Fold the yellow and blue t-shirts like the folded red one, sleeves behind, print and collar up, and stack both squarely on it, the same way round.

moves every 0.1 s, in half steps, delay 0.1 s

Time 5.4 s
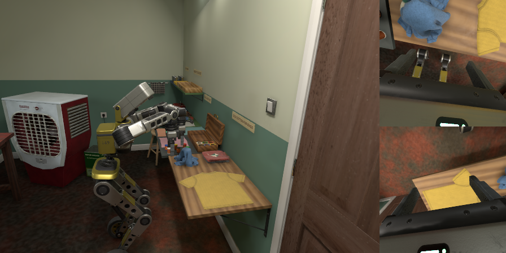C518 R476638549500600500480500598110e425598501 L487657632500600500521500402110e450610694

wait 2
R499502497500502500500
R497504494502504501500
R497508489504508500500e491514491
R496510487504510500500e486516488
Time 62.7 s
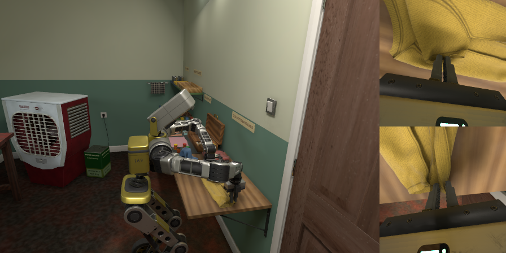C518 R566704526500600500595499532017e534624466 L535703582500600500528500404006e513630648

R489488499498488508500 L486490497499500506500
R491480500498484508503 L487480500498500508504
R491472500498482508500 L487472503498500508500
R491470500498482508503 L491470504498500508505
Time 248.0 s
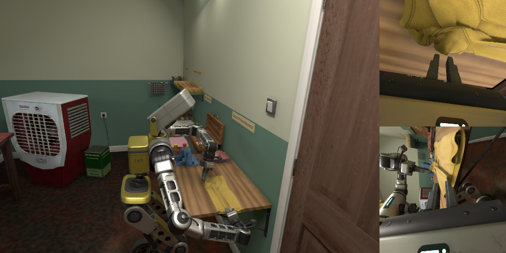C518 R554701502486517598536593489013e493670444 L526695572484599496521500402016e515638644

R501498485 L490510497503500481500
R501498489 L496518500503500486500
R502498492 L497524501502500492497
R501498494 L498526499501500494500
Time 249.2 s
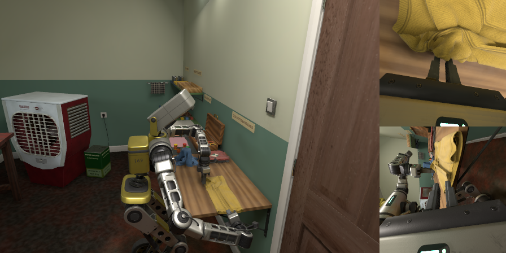C518 R555700498486517598536593489013e494669443 L527703573500600500521500402013e515639643

L535498507
L523498503
hold
hold
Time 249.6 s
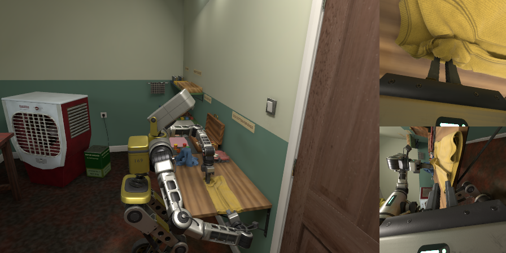C518 R555700498486517598536593489013e494669443 L533703574500600500521500402013e516639643

hold
L502500501
L516500504
L532500508
L537500508
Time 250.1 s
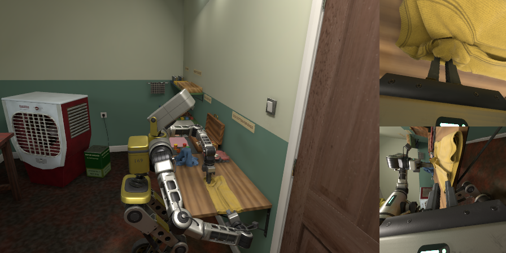C518 R555700498486517598536593489013e494669443 L536703574500600500521500402013e516639643

L533500506
L531500505
L533498506
L533498506
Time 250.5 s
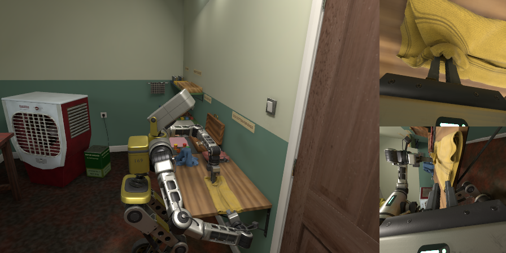C518 R555700498486517598536593489013e494669443 L543703576500600500521500402013e516639642

L533500506
L531502505
L530500507
L529500506
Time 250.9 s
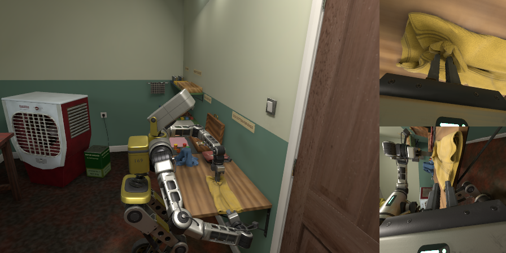C518 R555700498486517598536593489013e494669443 L550702577500600500521500402013e517639641

L529500506
L525500504
L521498504
L518492505498500504500
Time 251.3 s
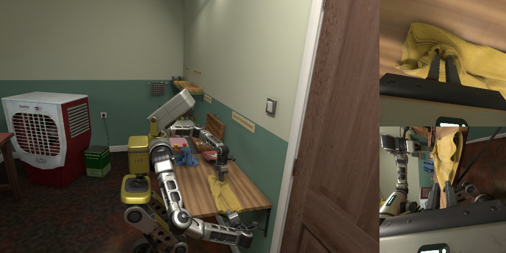C518 R555700498486517598536593489013e494669443 L555702578499600500521500402013e517639639

L516486504498500508503
L513480505498500512500
L510474503498500512500
L507472504496500512500
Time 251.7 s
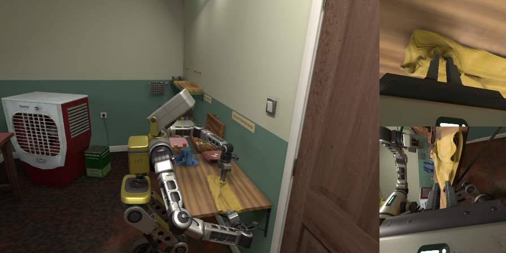C518 R555700498486517598536593489013e494669443 L559699579493600499521500402016e518638637

L503470504496500512504
L500472504498500512500
L497476501499500515504
L495476502496500516500
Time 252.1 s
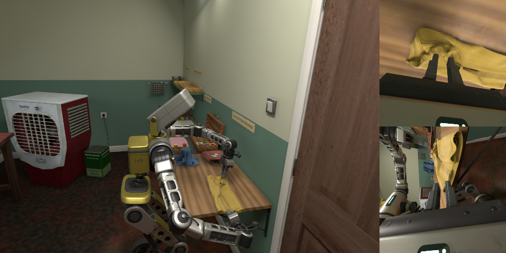C518 R555700498486517598536593489013e494669443 L559693580484599496521500402024e519636635

L494476503496500516504
L494476503497500514500
L492474503497500514504
L489474503497500514500
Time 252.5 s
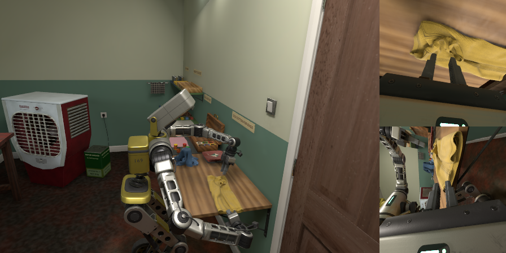C518 R555700498486517598536593489013e494669443 L558688580472596494521500402032e520635633

L488476505497500514500
L489478503497500514500
L491482504498500512504
L492486503498500508500
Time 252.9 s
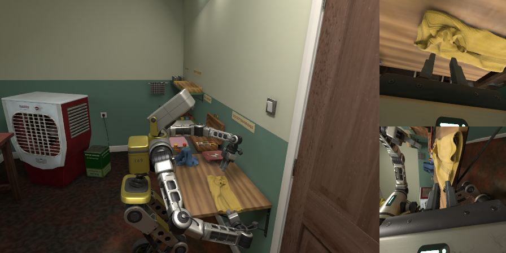C518 R555700498486517598536593489013e494669443 L555682581462592492521500402036e520633632

L493490501499500506500
L497496501
hold
hold
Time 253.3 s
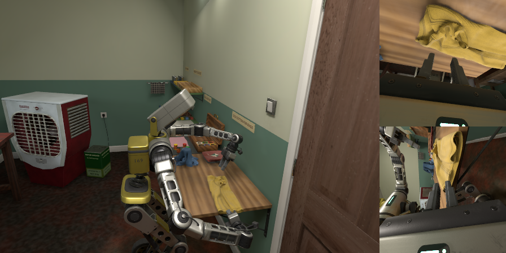C518 R555700498486517598536593489013e494669443 L554681582459591491521500402036e520633631

L500502500501496498500
L499504497504490497500
L500504496504484497500
L501506494506478497500
L501506494507470495500
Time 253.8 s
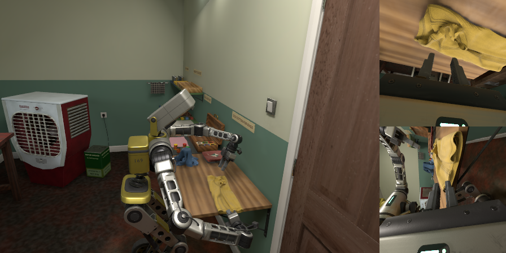C518 R555700498486517598536593489013e494669443 L554681581461592490527501404036e520633632

L499508493508466493500
L499508493510466494500
L502508492510466494500
L502506492508464493500
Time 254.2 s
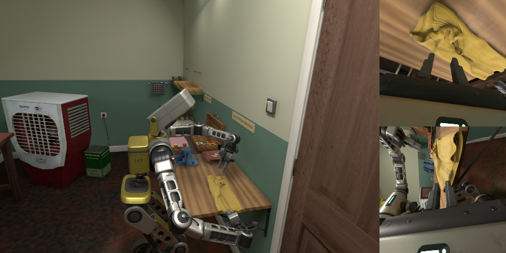C518 R555700498486517598536593489013e494669443 L554683579468594488552506415036e519633636

L499508493508464493500
L501508494510466494500
L502508492510466494503
L500508491508466493500
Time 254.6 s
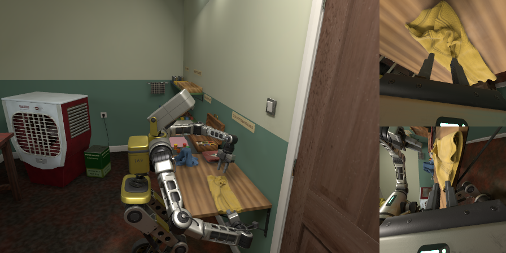C518 R555700498486517598536593489013e494669443 L555685578476596487571508430036e518633637

L501508494508466493500
L501506494510464494500e500488504
L501506494510464494500
L501508494508466493500
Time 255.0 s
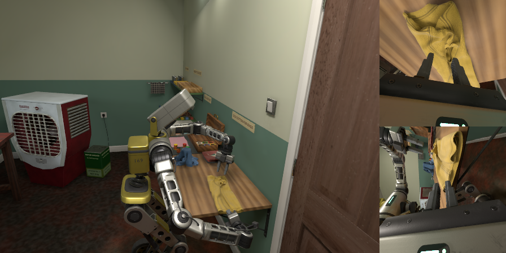C518 R555700498486517598536593489013e494668444 L555686576485598489589509454039e518631638

L500508496508466493500
L500508496510466494500
L498508495510466494500
L499506493508466493500
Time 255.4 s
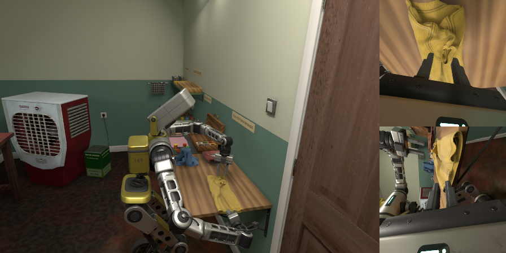C518 R555700498486517598536593489013e494668444 L555688575491599492597507476039e518630638

L501506494508466493500
L500506496510468494500
L500506496507474495500
L499504497505480496500
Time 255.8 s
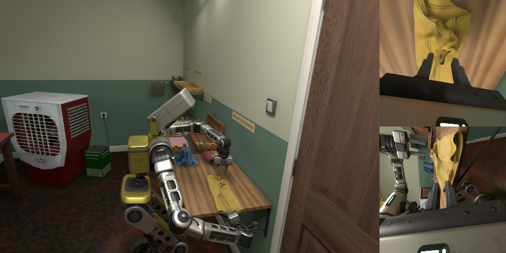C518 R555700498486517598536593489013e494668444 L555689574498600497600502501039e519629637

L498502499504486497500
L500502500
hold
hold
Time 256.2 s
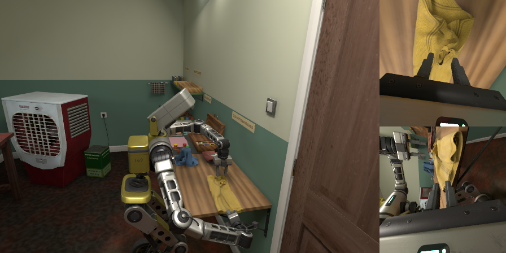C518 R555700498486517598536593489013e494668444 L555690574500600500599500512039e519628636

hold
L503500499500498500503
L504500500500496500507
L505504503500492500500
L507508504500488500507
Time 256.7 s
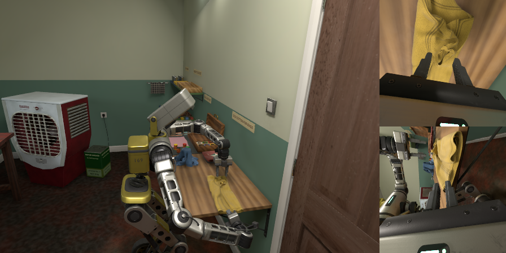C518 R555700498486517598536593489013e494668444 L555690574500600500599500513046e519628635

L509514505500486500500
L508518502500486500505
L505522503500484500500
L504526502500486500500
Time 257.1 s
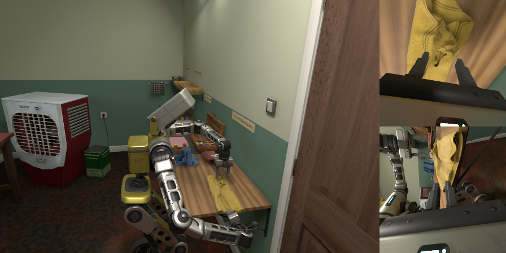C518 R555700498486517598536593489013e494668444 L557693574500600500597500523058e519630635

L501530503500490500500
L499532502500494500500
L499528502500496500500
L500520500500496500500
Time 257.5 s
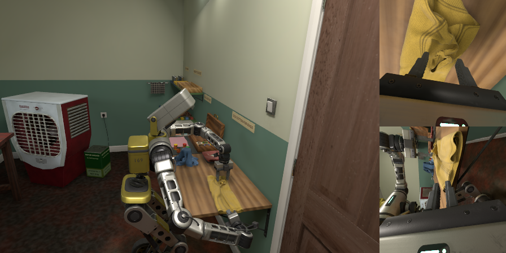C518 R555700498486517598536593489013e494668444 L557699575500600500595500531058e519633635

L500512500
hold
hold
L502498501500500500490
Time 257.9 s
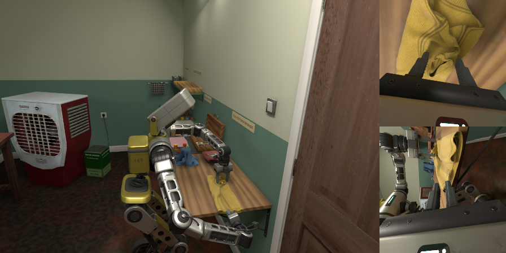C518 R555700498486517598536593489013e494668444 L557702575500600500595500532058e519634635

L502498501500500500490
L500500500500500500490
L500500500500500500490
L500500500500500500490
hold
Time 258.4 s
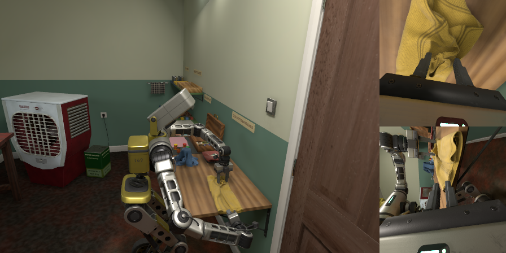C518 R555700498486517598536593489013e494668444 L557702575500600500595500532048e519634635

hold
L500500500500500500497
hold
hold
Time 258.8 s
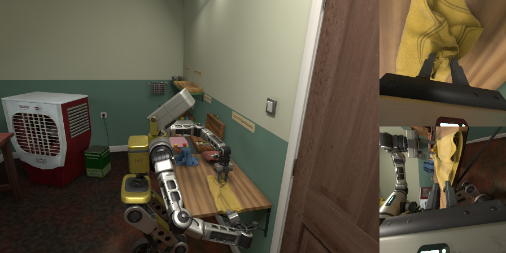C518 R555700498486517598536593489013e494668444 L557702575500600500595500532035e519634635

L500500500500500500490
L500500500500500500490
L500500500500500500490
hold
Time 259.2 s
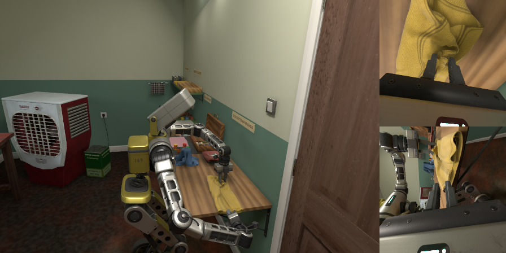C518 R555700498486517598536593489013e494668444 L557702575500600500595500532026e519634635

hold
hold
L500500500500500500492
L500500500500500500492
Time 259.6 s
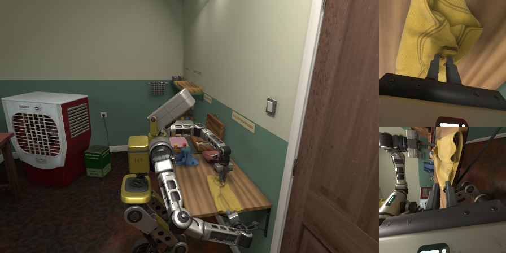C518 R555700498486517598536593489013e494668444 L557702575500600500595500532005e519634635

L500500500500500500495
hold
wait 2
L498492499
L496484500499502497500
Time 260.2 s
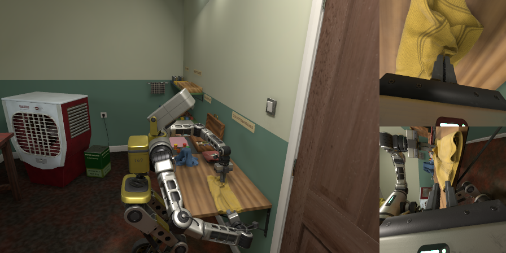C518 R555700498486517598536593489013e494668444 L557702575500600500595500532003e519634635

L493474501500502496500
L488466501503502495500
L485458499503504495500e495464509
Re499500497 L480454499501504494500e494464511
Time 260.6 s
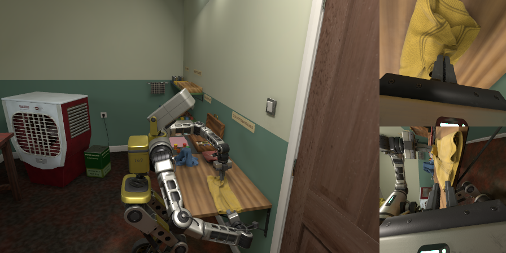C518 R555700498486517598536593489013e494668444 L556697575503600501595497531003e519631636

L476454499500504496500
L474454498501504498500
L471458496501506503500
L464454495500506504500
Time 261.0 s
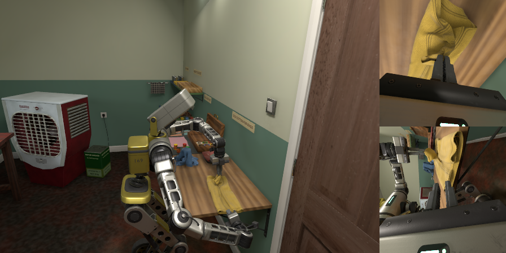C518 R555700498486517598536593489013e494668443 L551687575506600501596494528003e517624639

L460456495500506504500
L458460494500506504500
L456466493499506506500
L454474494499506506500
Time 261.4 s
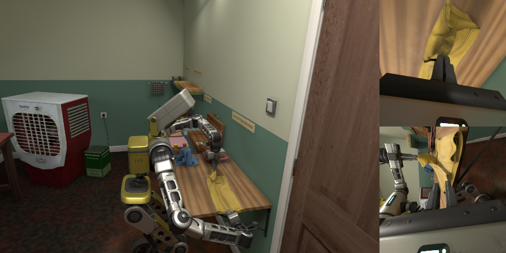C518 R555700498486517598536593489013e494669443 L543677573504600501597496524003e516620641

L454486494498506508500
L453496491497508510500
L453508491496508512500
L451518490497510514500
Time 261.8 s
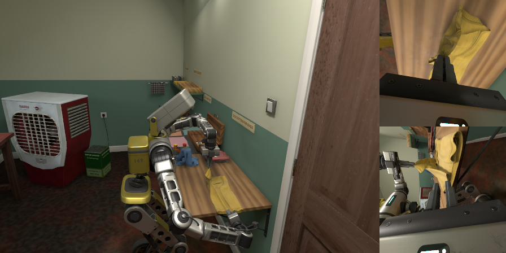C518 R555700498486517598536593489013e494669443 L533674572498600499598502519003e515618642

L449526489497510514500
L446530490495510513500
L448532491495510513500
L453532491496510516500
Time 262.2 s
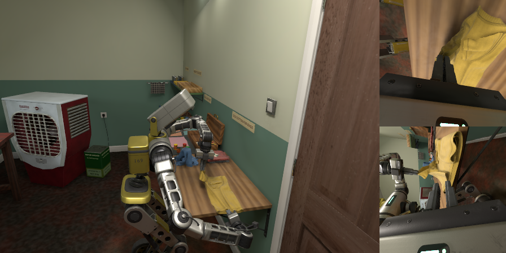C518 R555700498486517598536593489013e494669443 L522679570488599497599512512003e516622642

L455532490496508516500
L454532492494508515500
L454534492494508515500
L459534492494508515500
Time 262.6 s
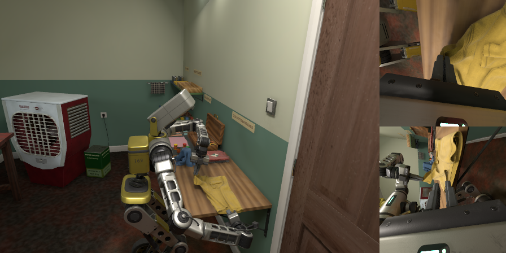C518 R555700498486517598536593489013e494669443 L510687568476597495597524504003e516631642

L459536492494508517500
L461538493494506517500
L467536494495506513500
L473530495494506511500
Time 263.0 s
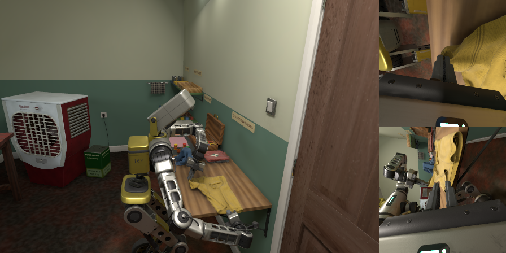C518 R555700498486517598536593489013e494669443 L502695566464593492593536498003e516638642

L479522496495504509500
L487516500499502506500
L494508499
hold
